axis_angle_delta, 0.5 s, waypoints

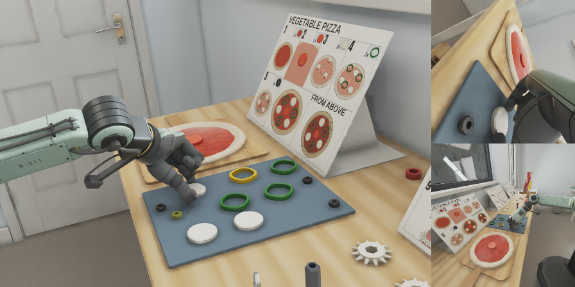R 553 -110 874, 44 -34 -83, 62 79 0, 25, tips 21 25 130, 23 85 130, 8 53 89, -13 49 79. Base. Camera 103 -758 1299, 57 72 -39, 75 -66 -12

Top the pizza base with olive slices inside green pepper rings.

position: 0.0 0.0 -0.1; gripper: 0.9; thumb: 0.1 0.3 -0.3; index: 0.0 -0.5 -0.1; middle: 0.0 0.0 -0.7; ring: 0.0 0.0 -0.6
base: 0.0 0.0 0.1
